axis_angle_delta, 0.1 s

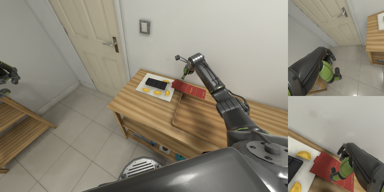R 607 -462 122, 7 6 -100, 74 -67 2, 33, tips 16 14 110, 16 79 110, 6 44 74, -10 40 66, -21 39 60. L 402 331 376, 1 1 -100, -100 0 -1, 15, tips 17 -26 107, 18 -68 108, 6 -43 74, -10 -40 66, -22 -39 60. Base. Head -14 50. Camera 97 -19 595, 62 -16 -77, -24 -97 0

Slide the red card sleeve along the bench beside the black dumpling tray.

right position: 0.9 0.8 0.0; rotation: 0.99 -0.13 0.00 1.0; gripper: 3.0; thumb: 0.0 0.2 -0.2; index: 0.0 -0.2 -0.2; middle: 0.0 0.0 0.0; ring: 0.0 0.0 0.0; little: 0.0 0.0 -0.1
left position: 0.0 0.0 0.0; gripper: 1.5; thumb: 0.0 0.0 0.0; index: 0.0 0.0 0.0; middle: 0.0 0.0 0.0; ring: 0.0 0.0 0.0; little: 0.0 0.0 0.0
base: 0.0 0.0 0.0
head: 0.1 0.0
